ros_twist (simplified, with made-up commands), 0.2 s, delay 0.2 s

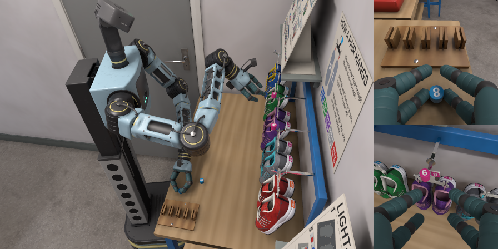R 577 -84 1187, 69 0 -72, 0 -100 1, 32, tips 19 -24 131, 19 24 131, -19 24 131, -19 -24 131. L 221 -246 810, -21 -80 -56, -97 25 0, 8, tips 18 13 130, 19 -12 130, -19 -15 131, -19 17 131. Base. Camera 358 -936 1835, -7 74 -67, 99 -2 -12

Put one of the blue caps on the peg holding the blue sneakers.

right_twist: {linear: {x: 0.000, y: -0.002, z: 0.000}, angular: {x: 0.00, y: 0.00, z: 0.00}}
right_gripper: {position: 0.032}
right_thumb: {thumb_x: 0.000, thumb_y: 0.000, thumb_z: 0.000}
right_index: {index_x: 0.000, index_y: 0.000, index_z: 0.000}
right_middle: {middle_x: 0.000, middle_y: 0.000, middle_z: 0.000}
right_ring: {ring_x: 0.000, ring_y: 0.000, ring_z: 0.000}
left_twist: {linear: {x: 0.082, y: 0.102, z: 0.134}, angular: {x: 0.04, y: 0.03, z: 0.13}}
left_gripper: {position: 0.008}
left_thumb: {thumb_x: 0.000, thumb_y: 0.000, thumb_z: 0.000}
left_index: {index_x: 0.000, index_y: 0.000, index_z: 0.000}
left_middle: {middle_x: 0.000, middle_y: 0.000, middle_z: 0.000}
left_ring: {ring_x: 0.000, ring_y: 0.000, ring_z: 0.000}
cmd_vel: {linear: {x: 0.000, y: 0.000}, angular: {z: 0.00}}
